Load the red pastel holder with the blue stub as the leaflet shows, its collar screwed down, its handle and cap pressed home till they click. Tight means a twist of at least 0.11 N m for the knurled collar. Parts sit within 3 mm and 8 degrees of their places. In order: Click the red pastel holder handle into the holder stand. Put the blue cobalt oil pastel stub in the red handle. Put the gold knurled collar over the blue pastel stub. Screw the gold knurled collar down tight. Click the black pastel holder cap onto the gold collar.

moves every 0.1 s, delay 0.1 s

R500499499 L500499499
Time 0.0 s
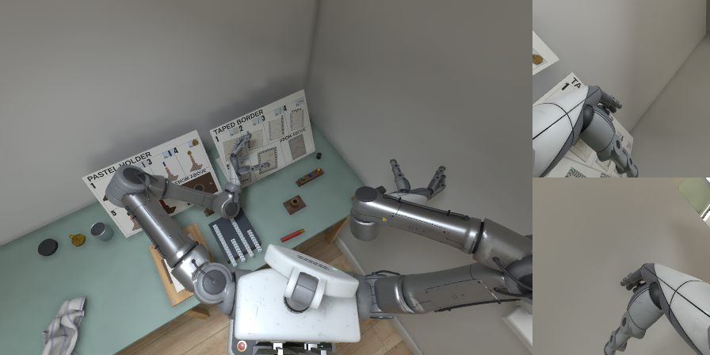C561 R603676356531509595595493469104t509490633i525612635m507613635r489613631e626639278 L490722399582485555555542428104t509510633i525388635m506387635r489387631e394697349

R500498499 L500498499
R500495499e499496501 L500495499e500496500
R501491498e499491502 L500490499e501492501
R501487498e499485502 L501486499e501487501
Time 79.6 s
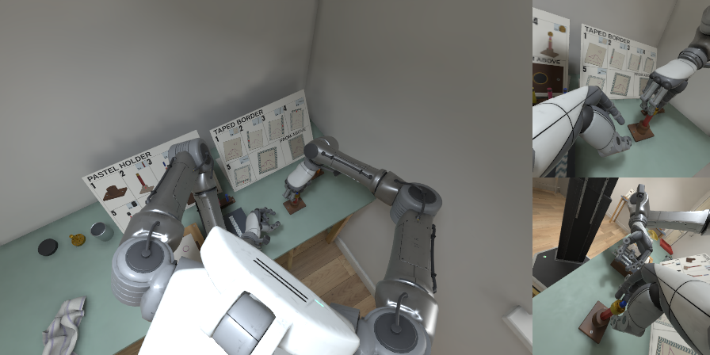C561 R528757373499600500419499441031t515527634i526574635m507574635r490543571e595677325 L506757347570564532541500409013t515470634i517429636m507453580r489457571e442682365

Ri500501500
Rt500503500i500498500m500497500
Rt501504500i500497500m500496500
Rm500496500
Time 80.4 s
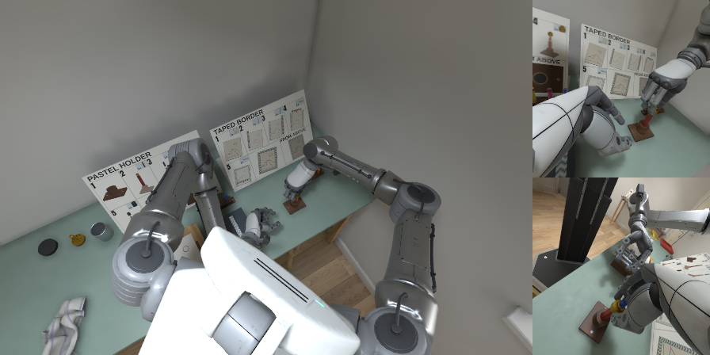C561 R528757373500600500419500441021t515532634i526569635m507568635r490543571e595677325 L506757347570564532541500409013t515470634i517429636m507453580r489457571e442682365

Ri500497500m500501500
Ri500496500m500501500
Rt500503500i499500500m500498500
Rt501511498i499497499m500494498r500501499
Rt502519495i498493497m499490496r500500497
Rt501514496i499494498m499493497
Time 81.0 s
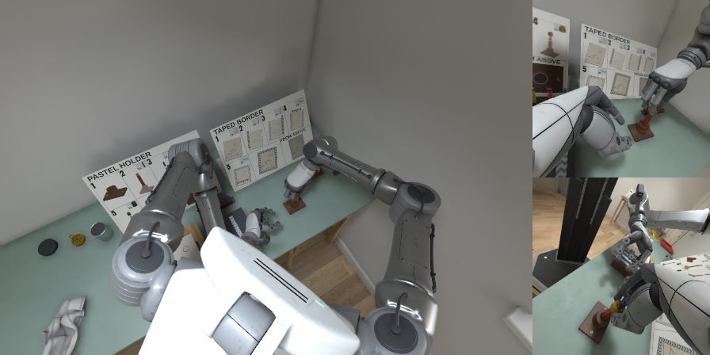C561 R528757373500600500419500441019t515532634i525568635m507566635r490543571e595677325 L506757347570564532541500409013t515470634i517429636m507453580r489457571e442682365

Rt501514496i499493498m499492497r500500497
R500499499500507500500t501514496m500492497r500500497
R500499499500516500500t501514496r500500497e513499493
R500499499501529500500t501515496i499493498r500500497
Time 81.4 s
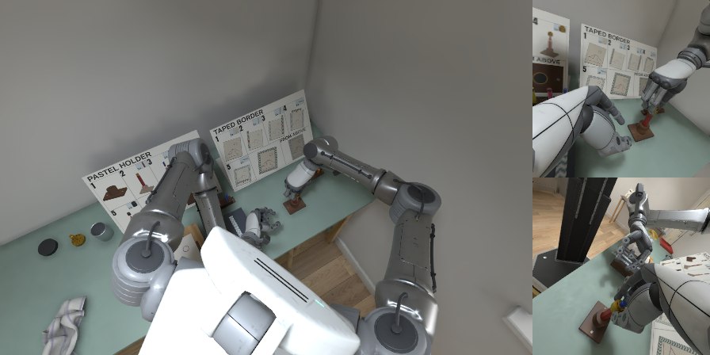C561 R528757373500600499417500444017t516533634i525567635m506565635r490544567e596677325 L506757347570564532541500409013t515470634i517429636m507453580r489457571e442682365

R501499499501541500500t501516495m500492497r500501497
R502499499501548500500t501518494i499491497m500491496r500501497
R501500499500550500500t501519494i498490497m499490496
R500500499500550501500t501519494r499501498e524523467
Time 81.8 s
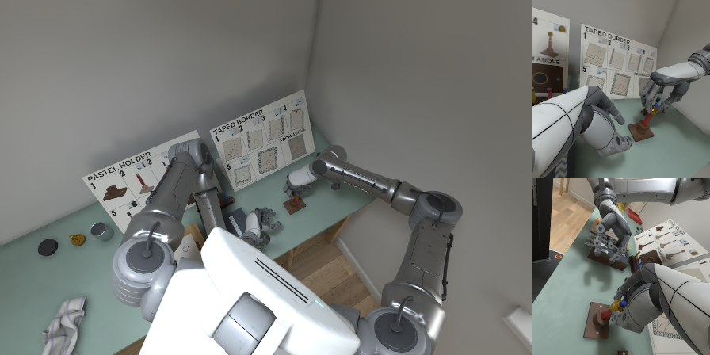C561 R528757373501600500400501492016t516534634i526567635m507566635r490544563e608676317 L506757347570564532541500409013t515470634i517429636m507453580r489457571e442682366

R500500498501549501500t501519494
R500500498502550501500t501519494r499501499e502560456
R499500499502553500500t501519494r500502499
R500500499502557500500t501519494
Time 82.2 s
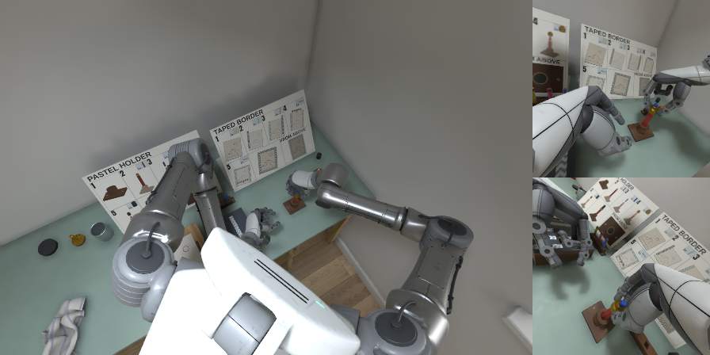C561 R528757372501600498414501551016t516534634i525567635m506565635r489545561e614690303 L506757347570564532541500409013t515470634i517429636m507453580r489457571e442682366

R500500500501558499500t501519494i499491497
R500500500501558499500t500520493
R500500500501558499500t500520493e443543493
R500499500501558498500t500520493m500491496
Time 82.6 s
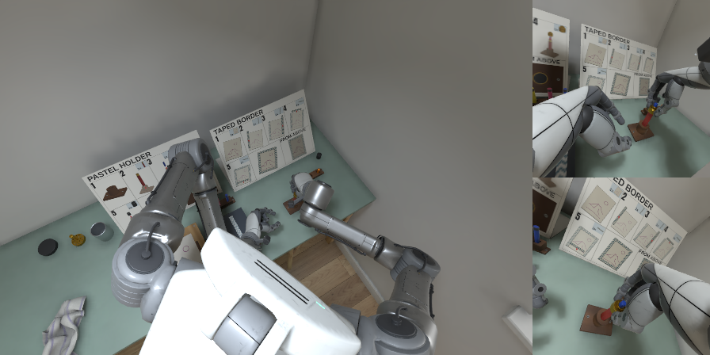C561 R528757372499600499485501599016t516533634i526566635m506564635r489547560e600715291 L506757347570564532541500409013t515470634i517429636m507453580r489457571e442682365

R500500499500555498500t500520493e437524507
R500500499500550498500t500521493e444513513
R500499499500540498500t500521493
R500499499500528498500t500521493
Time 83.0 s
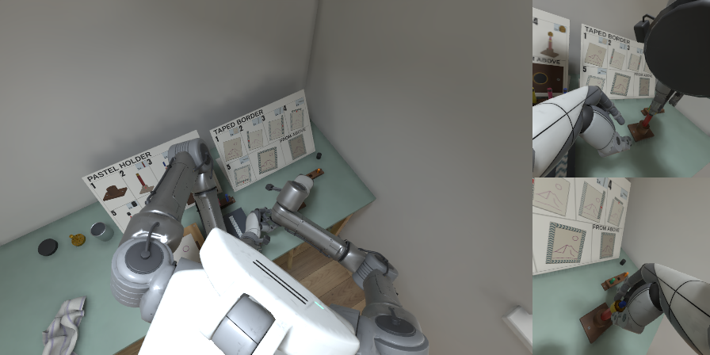C561 R528757372498600500558501581016t516533634i526565635m506564635r489547560e577726292 L506757347570564532541500409013t515470634i517429636m507453580r489457571e442682366

R500499499500515498500t500521493
Rt500521493
Rt500521493
Rt500521493
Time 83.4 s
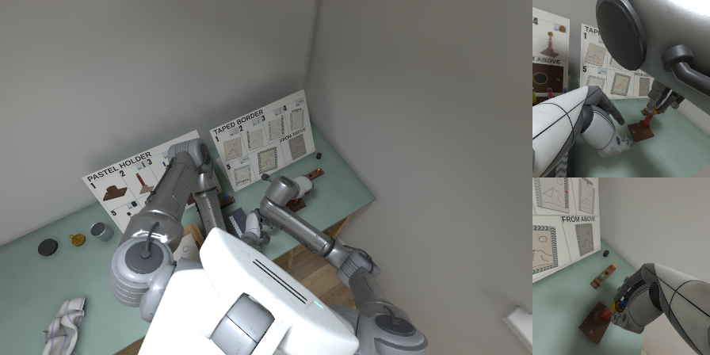C561 R528757372500600500577500564016t516533634i526565635m506564635r489547560e568727293 L506757347570564532541500409013t515470634i517429636m507453580r489457571e442682366

Rt500515496i499495499m500494498
Rt500504499i500498499m500498499
Rt500499500i500501500m500501500
hold
Ri500501500m500501500
Rt500500499i500501500m500501500
R500499499500498500500t500497500i500503500m500503500
R500499499500491500500t499495500i500506500m500508500r500498504e513496501
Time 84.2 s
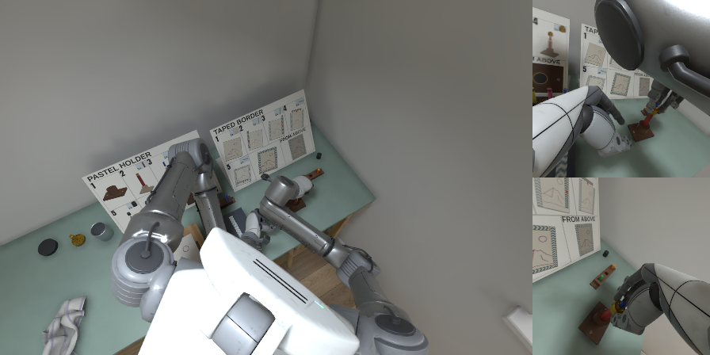C561 R528757372500600500577500564021t515530634i526567635m506566635r489547560e568727294 L506757347570564532541500409013t515470634i517429636m507453580r489457571e442682366

R501499500500482500500r500499505
R502499500500471501500t500499500r500499506
R501500499500461501500r500499506e548488495
R501500498500454501500r500499505
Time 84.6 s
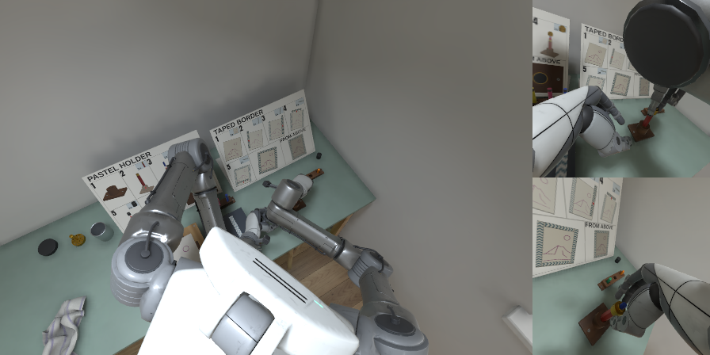C561 R528757373500600500560500580031t515526634i526573635m506574635r489546565e576725293 L506757347570564532541500409013t515470634i517429636m507453580r489457571e442682365

R501499498500449501500i500501500r500498504
R500498499500448501500e556467500
R500498499500448501500
R500499499500447502500r500500501
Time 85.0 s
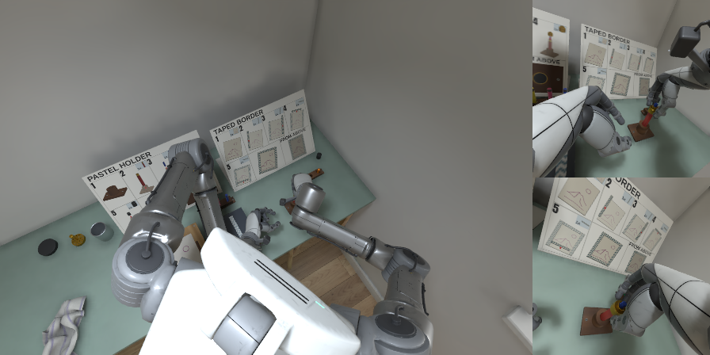C561 R528757373502600500486500599031t515527634i526574635m506574635r489543571e598716292 L506757347570564532541500409013t515470634i517429636m507453580r489457571e442682366

R500498499500447502500
R500498499499448502500
R500498499499449502500
R501497500499451502500
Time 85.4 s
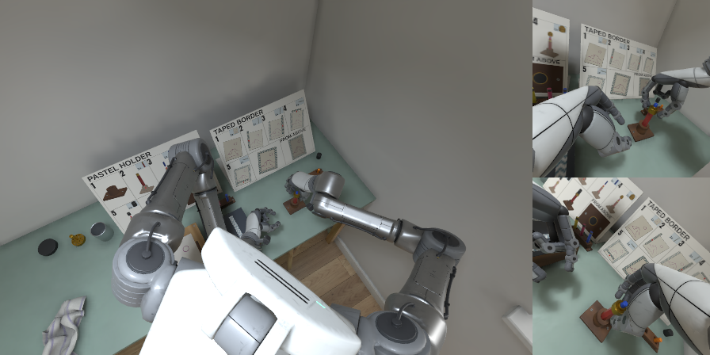C561 R528757372502600500423501563031t515527634i526574635m506574635r489544571e613695300 L506757347570564532541500409013t515470634i517429636m507453580r489457571e442682365

R502497501500454501500
R500497501500454501500
R498497499499452501500
R497496498498452501500
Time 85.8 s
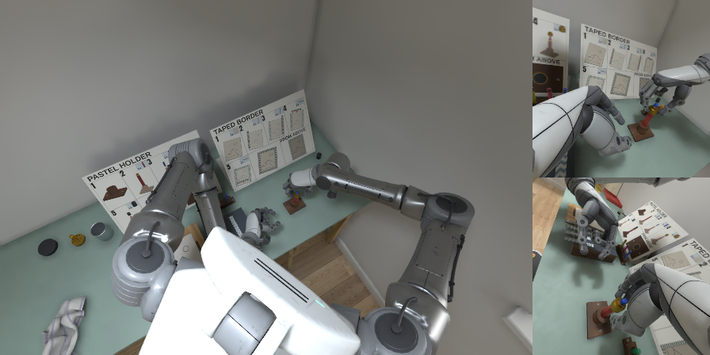C561 R529758373501600501401501510031t515527634i526574635m506574635r489544572e611673316 L506757347570564532541500409013t515470634i517429636m507453580r489457571e442682365

R498497498498454500500
R498498498499461500500
R498498498499471500500
R499498498499483500500
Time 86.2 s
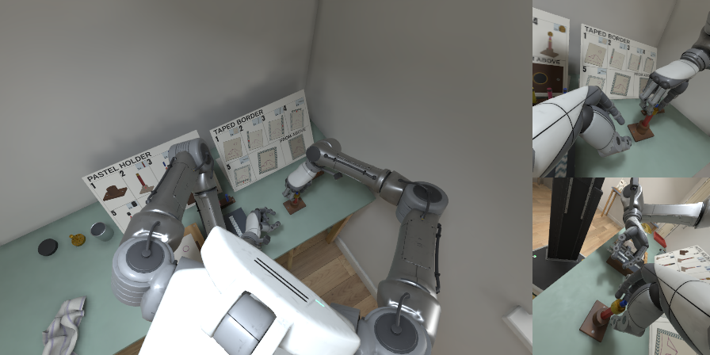C561 R528757373500600501414500450031t515527634i526574635m506574635r489544572e598675324 L506757347570564532541500409013t515470634i517429636m507453580r489457571e442682365

hold
hold
hold
Ri500501500
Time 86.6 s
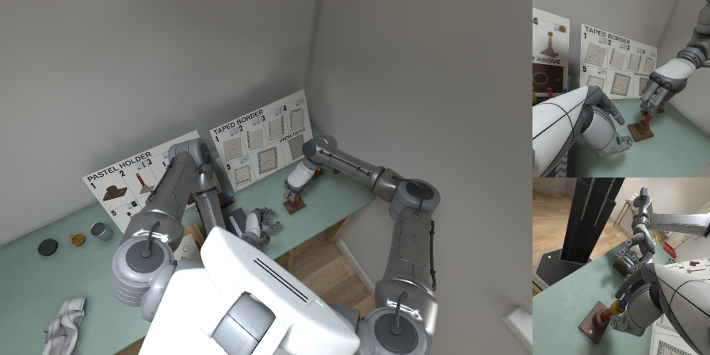C561 R528757372499600500422499437031t515527634i526574635m506574635r489544572e594675327 L506757347570564532541500409013t515470634i517429636m507453580r489457571e442682365

Rt500503500i500498500m501496500
Rt501504500i500497500m501495500
Ri500497501m500495500
Rt500503501i500497501m500495500
Rt500503500i500496500m500495500
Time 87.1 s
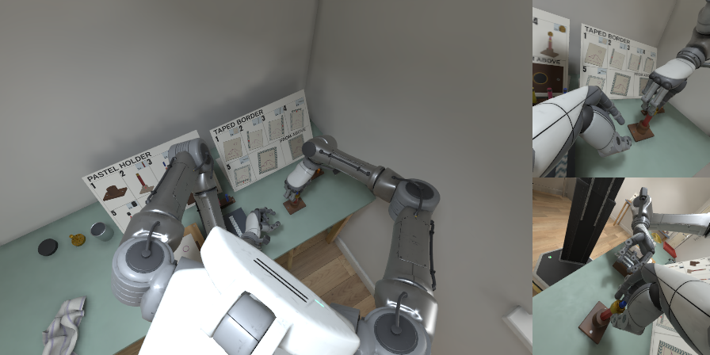C561 R528757372499600500422499437024t515530634i526572635m507570635r489544572e594675327 L506757347570564532541500409013t515470634i517429636m507453580r489457571e442682365

Rt501503500i500494500m500495500
Rt500501500i500494500m500500499
Ri500495500m500500499
Rt501506499i499498499m500496499
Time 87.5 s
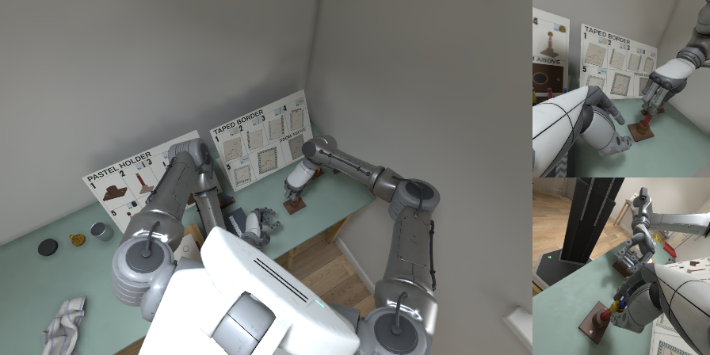C561 R528757372499600500422499437019t515532634i526567636m507567636r489544572e594675327 L506757347570564532541500409013t515470634i517429636m507453580r489457571e442682365

Rt501514496i498495498m499492498r500500497
Rt502517495i498494497m499491497
Rt501515496i499493498r500500497
R500499499500506500500t501515496i499492498m500491497r500500497
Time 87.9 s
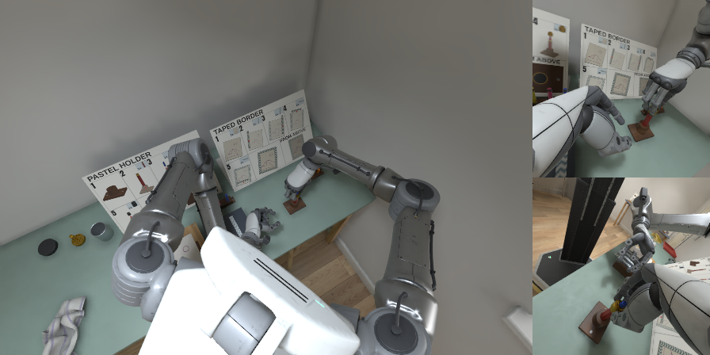C561 R528757372499600500422499437017t516533634i525567635m506566635r489544569e594675327 L506757347570564532541500409013t515470634i517429636m507453580r489457571e442682365

R500499499500514500500t501515496i499492498r500500497e509497497
R500500499500525500500t501515496r500500497
R501500499500536500500t501516495r500501497
R501500499501543500500t501518494i498491497m499491496r500501497
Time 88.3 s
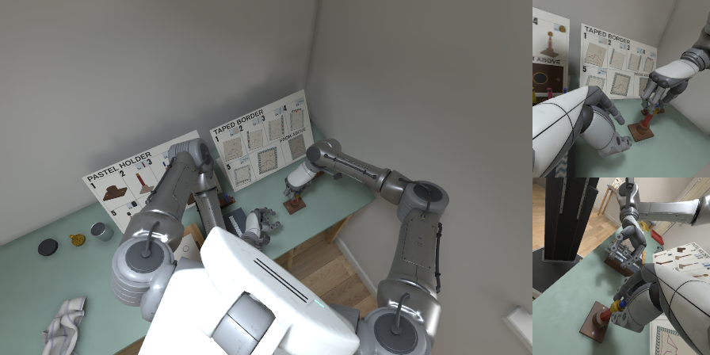C561 R528757373500600499409500459016t516533634i526566636m507565636r489544565e598674325 L506757347570564532541500409013t515470634i517429636m507453580r489457571e442682365

R502500500501547499500t502521493i498490496m499490495r500501497
R501500500501547500500t502522493i498489496m499489495r500501497e528500478
R500500499501546501500t501521493e523524469
R500500499501546501500t501521493r500501498
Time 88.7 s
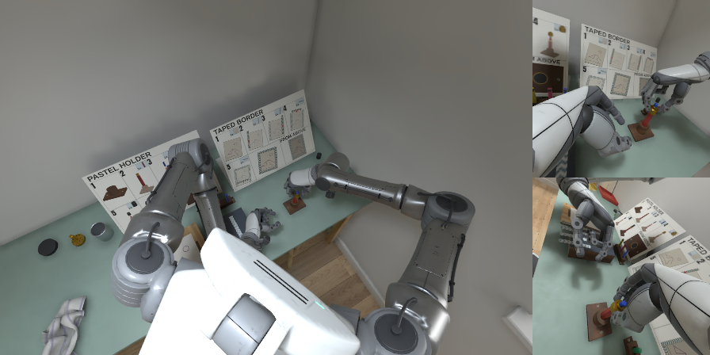C561 R528757373502600499401502515016t516534634i526567635m506565635r489545562e611672316 L506757347570564532541500409013t515470634i517429636m507453580r489457571e442682365

R500500499501549501500t501521493r500501499e503563457
R500500499501552501500t501521493
R500500499502553500500t501521493
R500500500502553499500t501521493
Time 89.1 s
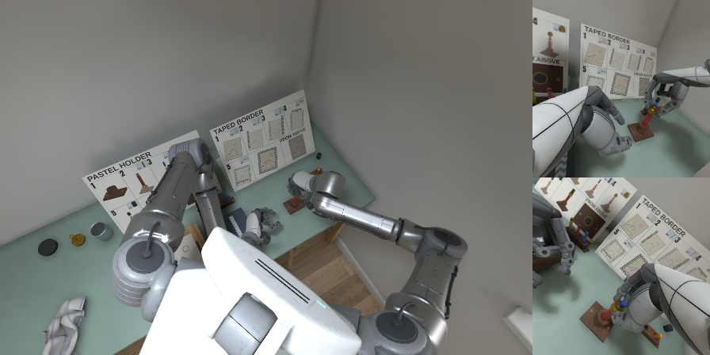C561 R528757372499600498439501579016t516534634i526566635m506565635r489546560e614694301 L506757347570564532541500409013t515470634i517429636m507453580r489457571e442682365

R500500500501553499500t501521493
R500500500501553499500t501521493e451542494
R500500500500554498500t501522493m500490496
R500500500500552498500t501522493i498490497
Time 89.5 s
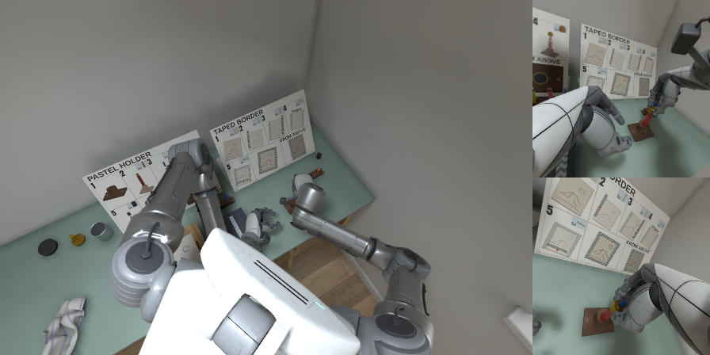C561 R528757372498600500509501600016t516533634i526565635m506564635r489546560e598715292 L506757347570564532541500409013t515470634i517429636m507453580r489457571e442682366

R500500499500549498500t501522493e444519509
R500500499500544498500t501523492i498491497m500491496e453509513
R500500499500534498500t501523492
R500500499500523498500t501523493
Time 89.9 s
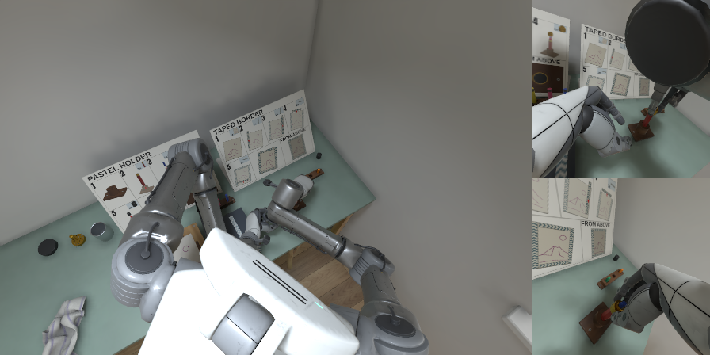C561 R528757372498600500563501577016t516532634i526565635m506564635r489546560e577724294 L506757347570564532541500409013t515470634i517429636m507453580r489457571e442682366

R500500499500512499500t500522493
Rt500522493
Rt500523492
Rt500523492
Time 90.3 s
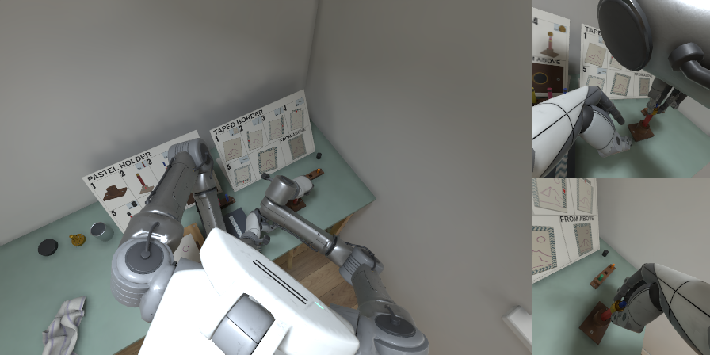C561 R528757372499600500578500562016t516533634i525565635m506564635r489546560e570725295 L506757347570564532541500409013t515470634i517429636m507453580r489457571e442682366

Rt500515496i499494498m500494498
Rt500504499i500499499m500499499
Rt500499500i500501500m500501500
hold
Rt500499500i500501500m500501500
R500499499500499500500i500501500m500501500
R500499499500497500500t500497500i500504500m500504500
R501499499500491500500t499494500i500507500m500509500r500498504
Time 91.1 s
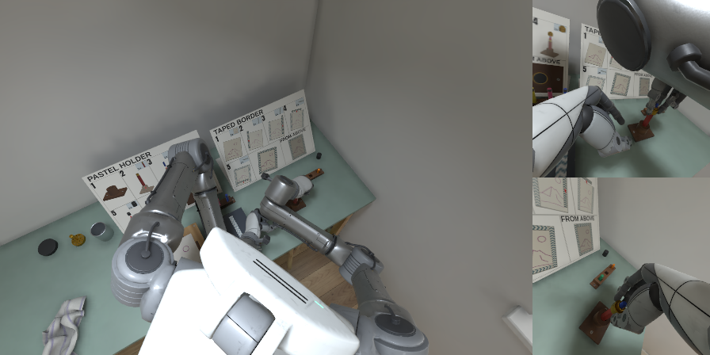C561 R528757372500600500577500563021t515530635i526567635m506567635r489546560e570725296 L506757347570564532541500409013t515470634i517429636m507453580r489457571e442682366

R501499499500482500500r500497507e524494499
R501499499500470500500t500499500m500505500r500498508
R501499499500460500500m500501500r500499506
R501499499500453501500r500500504e556478495
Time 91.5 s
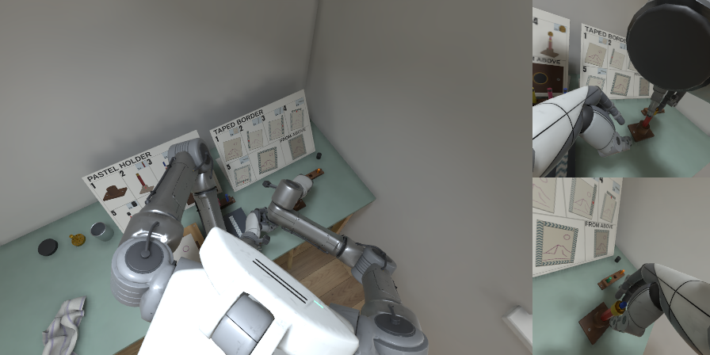C561 R528757373501600500554500584033t514525635i526574635m506575635r489543568e578723295 L506757347570564532541500409013t515470634i517429636m507453580r489457571e442682366

R501499499500449501500
R500498499500448501500r500500502
R500499499500447502500e550459505
R500498499500447502500
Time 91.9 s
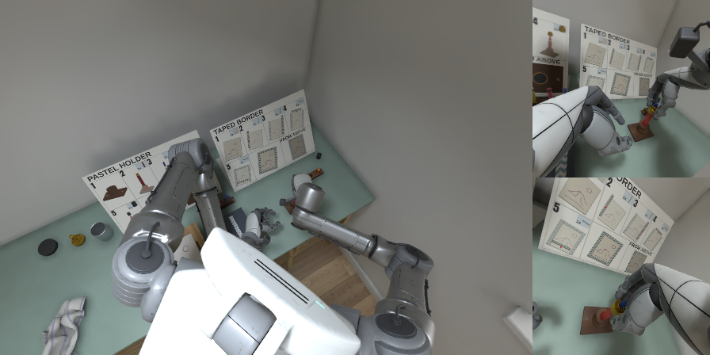C561 R528757373502600499495501600032t515527635i526574635m506575635r489543571e600713294 L506757347570564532541500409013t515470634i517429636m507453580r489457571e442682365

R501498499500448502500
R500498499500448502500
R500498500499449502500
R500497501499453502500
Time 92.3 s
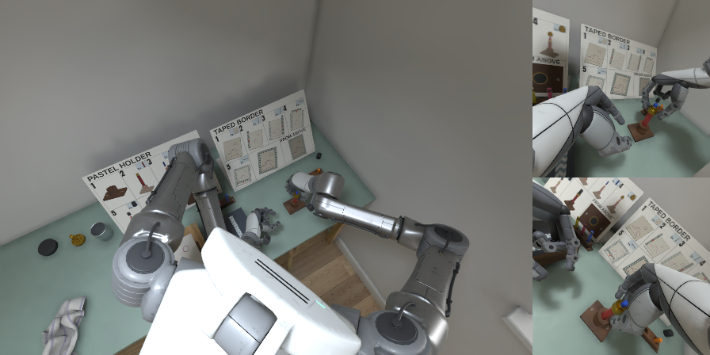C561 R528758372502600500422501563031t515527635i526574635m506575635r489543571e614692302 L506757347570564532541500409013t515470634i517429636m507453580r489457571e442682365

R501497502499457501500
R501497501500459501500
R499496499499457501500
R497496497499455501500
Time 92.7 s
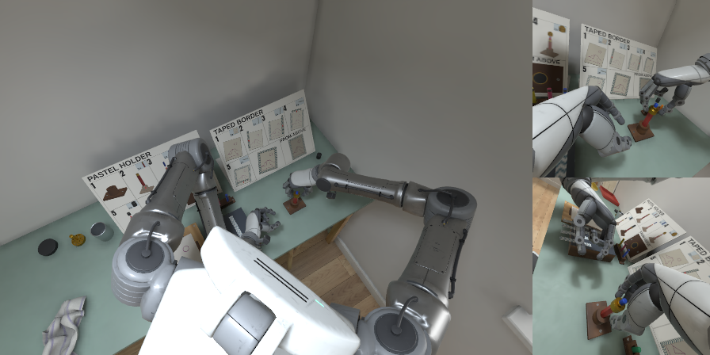C561 R529758373501600501401501514031t515527635i526574635m506575635r489543571e611669318 L506757347570564532541500409013t515470634i517429636m507453580r489457571e442682365

R497497498499454500500
R498499499499460500500
R498498499498469500500
R499498498499480499500
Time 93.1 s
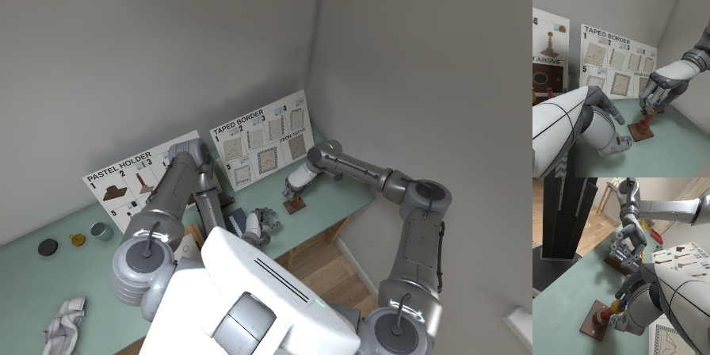C561 R528757373499600501414500449031t515527635i526574635m506575635r489543571e599672325 L506757347570564532541500409013t515470634i517429636m507453580r489457571e442682365

R499499498499490499500
hold
R500499499
hold
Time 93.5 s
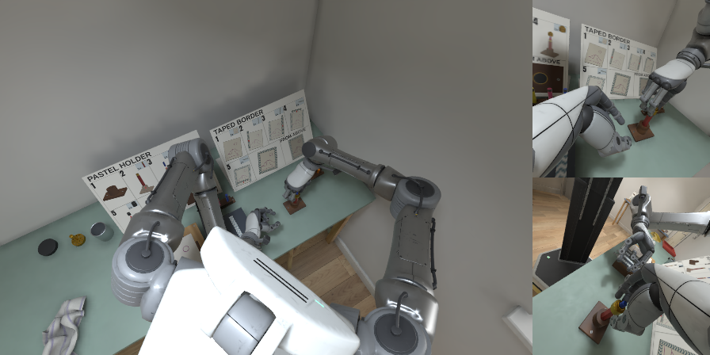C561 R528757372500600500421500438031t515527635i526574635m506575635r489543571e594673327 L506757347570564532541500409013t515470634i517429636m507453580r489457571e442682365

hold
Rt500503500i500499500m500499500
Rt501506500i500496500m500495500
hold
Rt501505500i500495500m500495500
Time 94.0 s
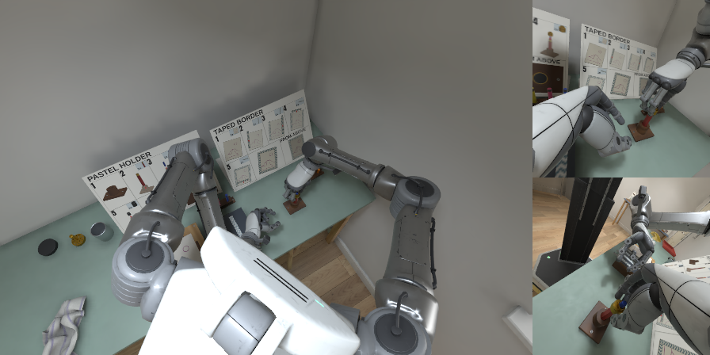C561 R528757373500600500421500439025t515530635i526572635m506572635r489543571e594673327 L506757347570564532541500409013t515470634i517429636m507453580r489457571e442682365

Rt501505500i500495500m500495500
Rt500500499i500495500m500495500
Ri499500500m500495500
Rt501507498i499498499m500498499
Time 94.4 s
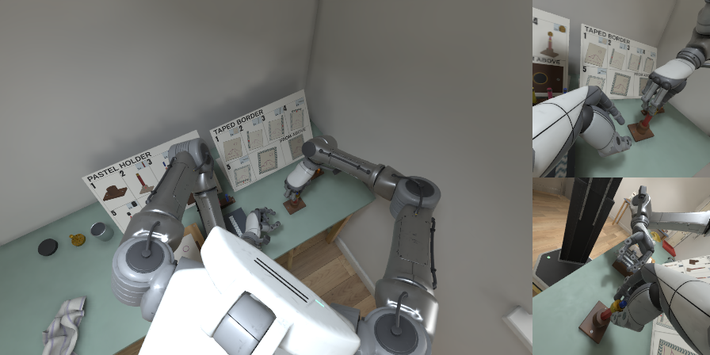C561 R528757373500600500421500439019t515532635i526568636m506567636r489543571e594673327 L506757347570564532541500409013t515470634i517429636m507453580r489457571e442682365

Rt502519495i499493498m500495497r500500498
Rt503528491i499488496m500490495r500500497
R500499499500501500500t503526491i498487496m500489495r500500497
R499499498500508500500t502525491r500500497e505498498
R499499498501518500500t502525491m499488495r500500497
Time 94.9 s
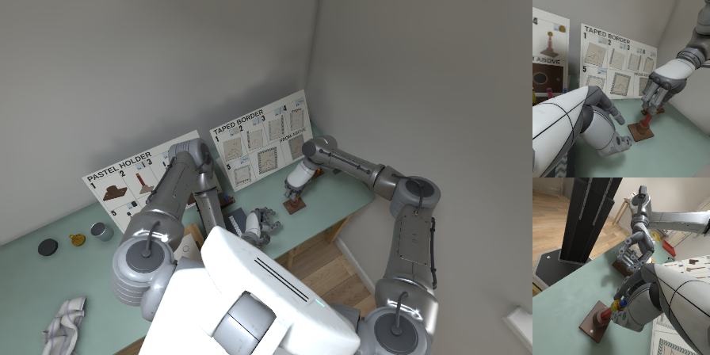C561 R528757373500600499421500439016t516535634i526567635m507566635r489543569e594673327 L506757347570564532541500409013t515470634i517429636m507453580r489457571e442682365

R500499498501532500500t503526491r500500497
R501499499500542500500t503528489i498486495m499488494r500501497e532494482
R501499499500545500500t503529489r500501497
R501500500501543500500t503528489r500501497
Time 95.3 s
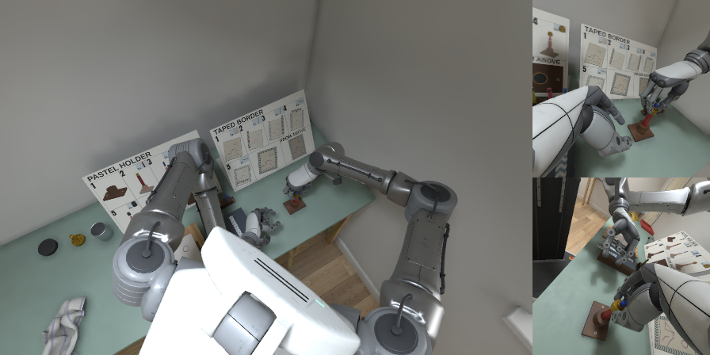C561 R528757373501600500403501475015t516535634i526567635m506566635r489544565e604671322 L506757347570564532541500409013t515470634i517429636m507453580r489457571e442682366

R500500499501541501500t503528489r500501497e523502481
R500499499501540501500t503528489e521525472
R499499498501540501500t503528489m500489495r500501498
R498500498501542501500t503528489r500501499
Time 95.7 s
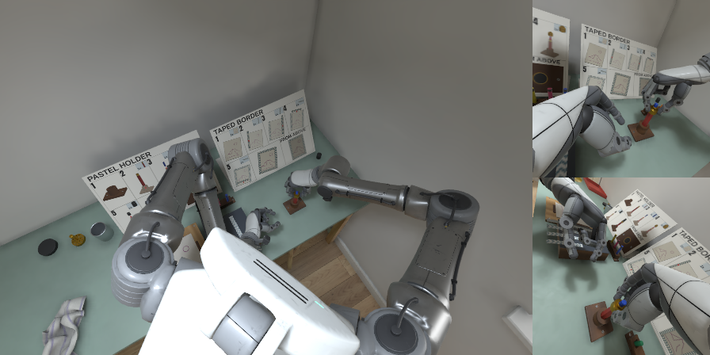C561 R528757373501600499406501533015t516535634i526567635m506565634r489545562e613671315 L506757347570564532541500409013t515470634i517429636m507453580r489457571e442682365

R499500499501548500500t503528489r500501499
R499499499502551500500t503528489
R499499500502548499500t503528489
R499499500501542499500t503528489
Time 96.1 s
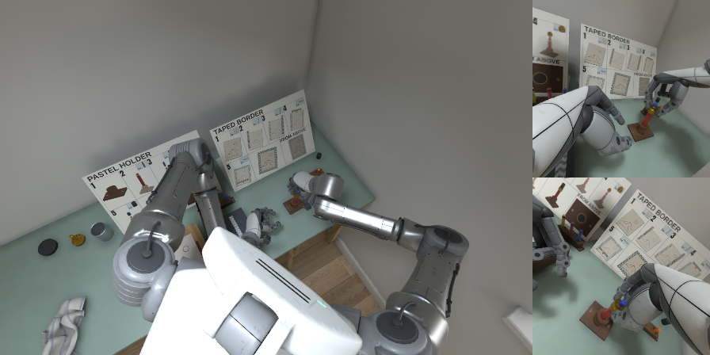C561 R528757372500600498438501578015t516535634i527567635m506565635r489546560e613696300 L506757347570564532541500409013t515470634i517429636m507453580r489457571e442682365

R499499500501536499500t503528489
R498500500501531499500t503529489m500491496
R497500500500529499500t503529489i496485495m500494498e471522501
R497500500500529499500t503529488
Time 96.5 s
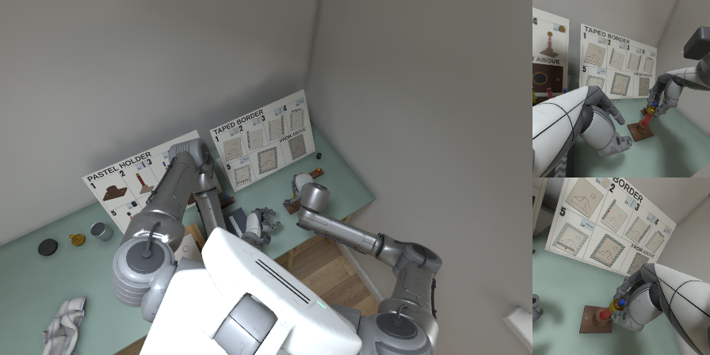C561 R529757372499600500494500600014t516534634i527567635m506562633r489546560e602711294 L506757347570564532541500409013t515470634i517429636m507453580r489457571e442682366

R498500500500529499500t503529489m500493497
R498500500500528499500t503529489
R498500501500528499500t503529489e467512507
R497500501500529499500t503529488
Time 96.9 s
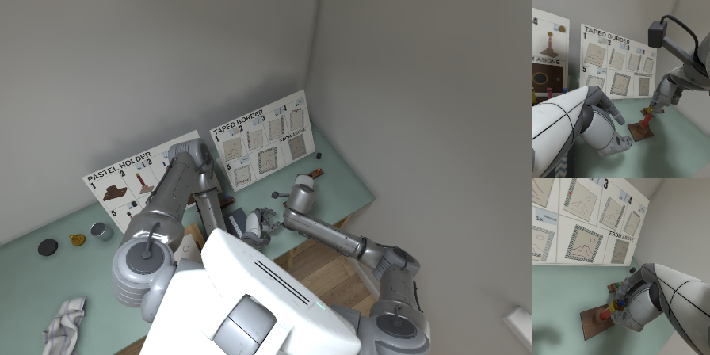C561 R529757372499600500533500595015t516534635i526567635m507563634r489546560e591719294 L506757347570564532541500409013t515470634i517429636m507453580r489457571e442682366

R498500501499529499500t503530488
R499500501499528499500t503530488i497487495e468506509
R499500501499525499500t503530488
R499499501500520499500t503530488e478500510
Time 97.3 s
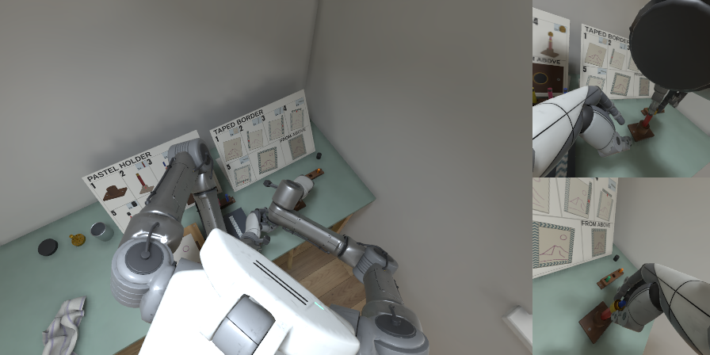C561 R528757372499600500566501575016t516534635i526566635m507564634r489546560e578723296 L506757347570564532541500409013t515470634i517429636m507453580r489457571e442682366

R500500500500511499500t503530488
Rt503530488m499490496
R501499500499501499500t503530488i498488496
Rt503530488
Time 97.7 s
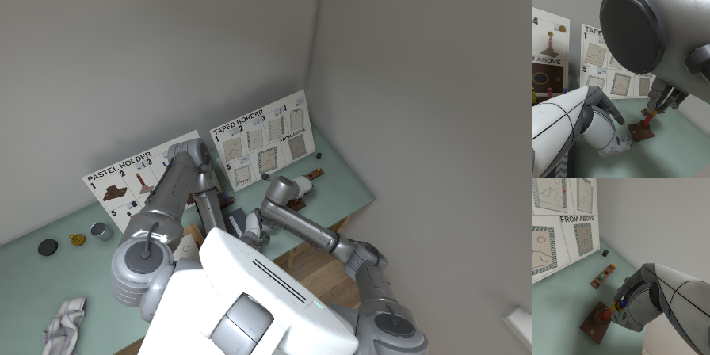C561 R528757372499600501578500562016t516534634i525566635m507566635r489546560e573723298 L506757347570564532541500409013t515470634i517429636m507453580r489457571e442682366

Rt503530488
Rt501519494i499493497m500494497
Rt500503500i500499500m500499500
Rt500499500i500501500m500501500
hold
